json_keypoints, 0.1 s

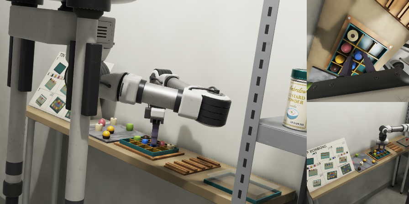R 592 44 43, 0 0 -100, -71 -71 0, 32. Camera -502 -987 440, 71 69 -17, 71 -70 12
{"arm": {"points": [591.8, 44.1, 162.6, 610.0, 62.4, 42.6, 573.4, 25.7, 42.6]}}

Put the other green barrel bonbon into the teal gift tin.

{"arm": {"points": [598.4, 63.8, 187.2, 616.4, 82.7, 67.3, 583.0, 43.1, 67.2]}}
